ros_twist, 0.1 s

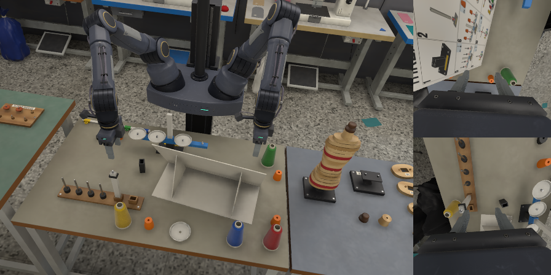R 573 -220 236, 0 0 -100, -100 0 0, 60. L 458 296 237, 0 0 -100, -100 0 0, 60. Base. Camera 1323 175 1099, -71 -6 -70, -14 99 6

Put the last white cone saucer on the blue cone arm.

right_twist: {linear: {x: -0.009, y: -0.007, z: 0.003}, angular: {x: 0.00, y: 0.00, z: 0.00}}
right_gripper: {position: 0.060}
left_twist: {linear: {x: -0.009, y: -0.007, z: 0.006}, angular: {x: 0.00, y: 0.00, z: 0.00}}
left_gripper: {position: 0.060}
cmd_vel: {linear: {x: 0.053, y: 0.017}, angular: {z: 0.15}}
